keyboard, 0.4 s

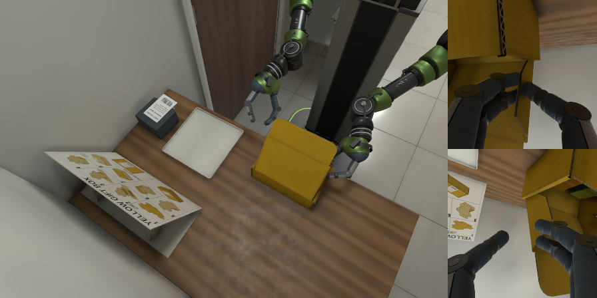R 48 808 529, -20 45 -87, 96 26 -9, 32, tips 0 -26 146, 12 24 147, -12 24 147. L 246 863 350, -74 30 -60, 59 -14 -80, 0, tips 0 7 142, 12 -9 144, -12 -5 144. Base. Camera 979, -8 88 46, 100 9 0

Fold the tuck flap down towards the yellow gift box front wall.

R> a17 r51 s23 i12 e3 j1 z6 thumb 0 -2 0 index 0 3 0 middle 0 3 -1 L> thumb 0 1 0 index 0 1 -1
